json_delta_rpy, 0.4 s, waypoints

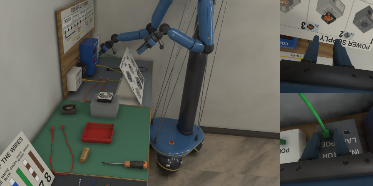R 610 -441 88, 63 -25 -74, 37 93 0, 34. L 426 121 298, 68 -18 -71, 26 96 0, 34. Base. Camera 955 1628 805, -31 -83 -46, -95 31 6

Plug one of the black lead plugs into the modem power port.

{"right": {"position": {"x": -29.5, "y": 33.0, "z": 24.0}, "rotation": {"roll": 1.0, "pitch": 3.5, "yaw": 2.0}}, "left": {"position": {"x": 0.0, "y": -0.1, "z": 0.0}}, "base": {"forward": 0.1, "left": 0.0, "turn_left": 0.0}}
